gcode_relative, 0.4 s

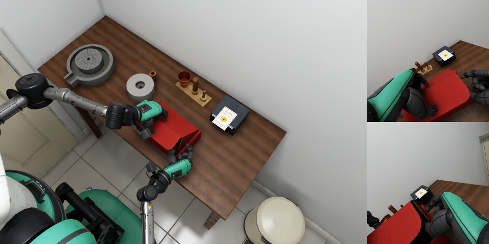R 509 -183 929, 73 56 -39, 61 -79 2, 14, tips 15 28 124, 15 69 125, 6 43 71, -10 42 60, -22 40 55. L 507 -80 987, 6 -14 -99, -100 4 -6, 33, tips 15 -14 124, 15 -80 125, 6 -43 75, -10 -40 66, -22 -39 60. Base. Camera 227 -416 1882, 34 27 -90, 62 -78 0

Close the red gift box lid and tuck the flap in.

T1 G91 G1 X-16.1 Y-20.2 Z13.2 A-3.0 B-0.3 C0.8 S22.8
T1 M100 (thumb) 0.0 -4.7 0.0
T1 M100 (index) 0.0 4.6 0.1
T1 M100 (middle) 0.3 -0.4 1.4
T1 M100 (ring) 0.1 -0.2 2.9
T1 M100 (little) -0.7 0.2 2.7
T2 G91 G1 X-2.2 Y-0.6 Z-8.3 A-0.4 B-10.0 C0.1 S9.6
T2 M100 (thumb) 0.3 -9.2 -1.1
T2 M100 (index) 0.9 6.3 -1.0
T2 M100 (middle) 0.6 -0.2 -3.9
T2 M100 (ring) 0.0 0.8 -2.8
T2 M100 (little) 0.6 0.0 -2.3
